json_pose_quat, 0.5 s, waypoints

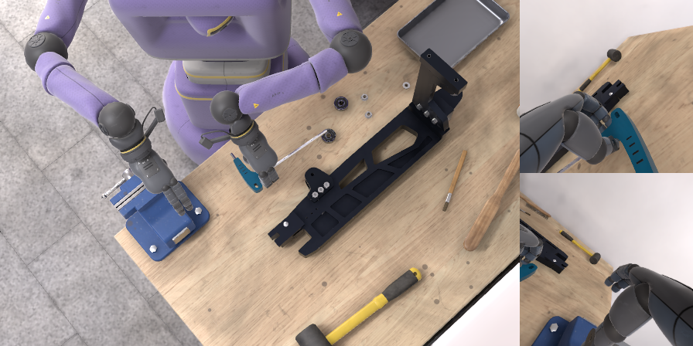R 687 -7 183, 15 11 -98, 80 57 19, 83, tips 17 -11 104, 26 92 107, 7 92 107. L 606 170 69, 2 5 -100, -73 -68 -5, 11, tips 17 -25 105, 26 -52 106, 7 -52 106. Camera 1175 323 1672, -33 -9 -94, -4 100 -8
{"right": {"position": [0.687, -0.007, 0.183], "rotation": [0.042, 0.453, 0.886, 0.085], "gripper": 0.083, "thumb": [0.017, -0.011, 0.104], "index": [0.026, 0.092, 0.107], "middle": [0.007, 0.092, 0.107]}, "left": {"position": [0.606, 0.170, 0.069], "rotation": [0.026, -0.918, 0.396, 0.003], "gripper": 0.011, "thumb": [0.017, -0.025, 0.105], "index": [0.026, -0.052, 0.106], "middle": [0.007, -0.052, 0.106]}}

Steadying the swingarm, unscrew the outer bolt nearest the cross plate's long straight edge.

{"right": {"position": [0.687, -0.006, 0.183]}, "left": {"position": [0.568, 0.317, 0.102], "rotation": [0.072, -0.937, 0.339, -0.045], "gripper": 0.000, "thumb": [0.022, -0.062, 0.086], "index": [0.026, -0.026, 0.091], "middle": [0.007, -0.037, 0.099]}}
